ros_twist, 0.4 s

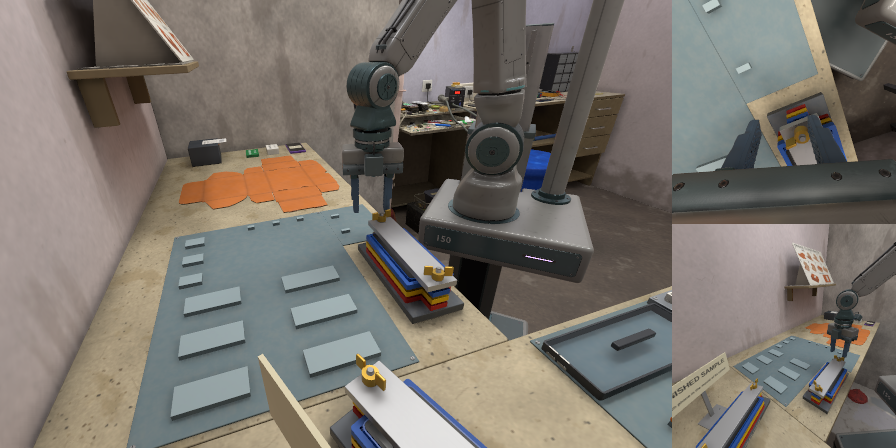R 326 -192 93, 0 0 -100, -48 88 0, 50. Base. Camera 879 37 371, -77 -43 -47, -47 88 -4

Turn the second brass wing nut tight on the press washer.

twist: {linear: {x: 0.005, y: 0.017, z: 0.063}, angular: {x: 0.00, y: 0.00, z: -0.54}}
gripper: {position: 0.050}
cmd_vel: {linear: {x: 0.000, y: 0.000}, angular: {z: 0.000}}
